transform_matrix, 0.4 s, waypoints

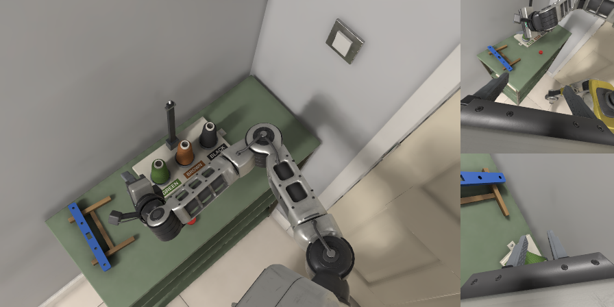R 533 -293 141, 66 -45 -60, 41 -45 79, 40. L 409 73 278, -5 -79 -62, -100 3 4, 110. Camera 270 7 1179, 4 -41 -91, -94 -31 10
right matrix: 0.622 0.414 0.665 0.533 0.775 -0.446 -0.448 -0.293 0.111 0.794 -0.598 0.141; gripper: 0.040
left matrix: 0.014 -0.999 -0.047 0.409 -0.619 0.028 -0.785 0.073 0.785 0.040 -0.618 0.278; gripper: 0.110

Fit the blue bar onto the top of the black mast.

right matrix: 0.759 0.041 0.649 0.559 0.434 -0.776 -0.458 -0.242 0.485 0.630 -0.607 0.111
